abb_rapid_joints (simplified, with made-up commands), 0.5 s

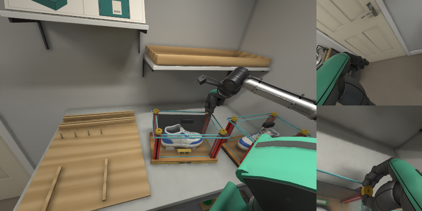R joints 98 119 -85 119 63 -73 55, 333 -595 175, 0 0 -100, 61 -79 0, 15, tips 12 32 124, 24 59 124, 7 64 126, -10 41 57, -21 41 52. L joints 93 74 -33 96 80 -108 15, 444 428 421, 0 0 -100, -100 0 0, 96, tips 15 12 123, 21 -106 124, 4 -106 125, -13 -107 122, -28 -104 102. Torso joints 239. Base. Head -42 26. Camera 128 -60 494, 61 -60 -52, -66 -75 9
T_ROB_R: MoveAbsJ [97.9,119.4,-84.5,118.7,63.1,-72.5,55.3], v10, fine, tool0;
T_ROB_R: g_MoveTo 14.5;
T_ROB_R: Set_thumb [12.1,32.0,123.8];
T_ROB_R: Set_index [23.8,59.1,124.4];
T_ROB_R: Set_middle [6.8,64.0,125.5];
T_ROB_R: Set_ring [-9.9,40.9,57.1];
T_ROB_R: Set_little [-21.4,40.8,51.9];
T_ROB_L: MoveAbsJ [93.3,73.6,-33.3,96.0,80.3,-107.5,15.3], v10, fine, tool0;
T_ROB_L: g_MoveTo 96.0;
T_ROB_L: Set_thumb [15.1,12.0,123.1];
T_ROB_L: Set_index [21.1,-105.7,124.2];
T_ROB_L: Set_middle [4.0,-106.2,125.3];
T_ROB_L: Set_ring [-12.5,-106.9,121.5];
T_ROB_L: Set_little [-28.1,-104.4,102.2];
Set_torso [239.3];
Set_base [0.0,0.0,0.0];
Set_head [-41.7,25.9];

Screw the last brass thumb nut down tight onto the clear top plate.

T_ROB_R: MoveAbsJ [97.9,119.9,-84.4,118.5,64.6,-71.0,51.7], v10, fine, tool0;
T_ROB_R: g_MoveTo 0.0;
T_ROB_R: Set_thumb [19.5,57.1,113.7];
T_ROB_R: Set_index [21.8,51.3,120.9];
T_ROB_R: Set_middle [5.7,48.8,118.9];
T_ROB_R: Set_ring [-10.3,43.3,55.8];
T_ROB_R: Set_little [-21.2,41.2,51.5];
T_ROB_L: MoveAbsJ [93.7,73.2,-33.4,95.5,80.0,-107.8,15.0], v10, fine, tool0;
Set_torso [238.4];
Set_base [-0.2,-0.2,0.0];
